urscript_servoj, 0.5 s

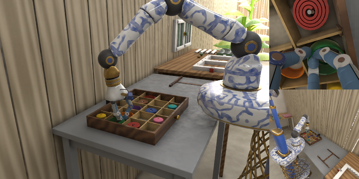R joints -9 55 18 81 -18 56 9, 533 173 47, -16 -7 -98, 90 39 -17, 0, tips 0 -14 146, 6 2 147, -5 2 147. Torso joints 569. Base. Camera 278 988 458, 22 -92 -32, -97 -23 -2
servoj([-0.1547, 0.9640, 0.3147, 1.4204, -0.3187, 0.9860, 0.1542])
rq_move(254)
set_thumb([0.000, -0.014, 0.146])
set_index([0.006, 0.002, 0.147])
set_middle([-0.005, 0.002, 0.147])
set_torso([0.569])
set_base([0.000, 0.000, 0.0000])

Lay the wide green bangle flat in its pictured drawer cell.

servoj([-0.1599, 0.9869, 0.3082, 1.4156, -0.3231, 0.9651, 0.1569])
rq_move(255)
set_thumb([0.000, -0.011, 0.145])
set_index([0.002, -0.001, 0.145])
set_middle([-0.001, -0.001, 0.145])
set_base([0.000, 0.000, 0.0001])
